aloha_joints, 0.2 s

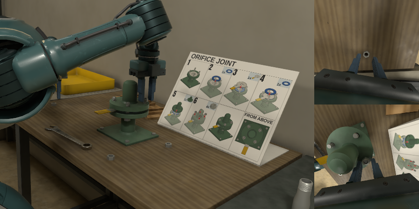R joints 113 0 -107 75 -64 81 -34, 459 63 134, 1 -1 -100, 97 23 1, 27. L joints 107 120 -105 128 -92 94 -76, 218 463 38, 1 -8 -100, -100 -9 0, 34. Torso joints 291. Base. Camera 53 -894 412, 41 87 -28, 91 -40 8
[1.863, 2.099, -1.824, 2.238, -1.603, 1.640, -1.323, 0.31, 1.972, -0.005, -1.867, 1.311, -1.111, 1.413, -0.587, 0.25, 0.291, 0.000, 0.000, 0.000]

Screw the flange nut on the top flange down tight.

[1.863, 2.100, -1.825, 2.238, -1.603, 1.639, -1.323, 0.31, 1.927, -0.003, -1.809, 1.297, -1.176, 1.458, -1.052, 0.30, 0.291, 0.000, 0.000, 0.000]
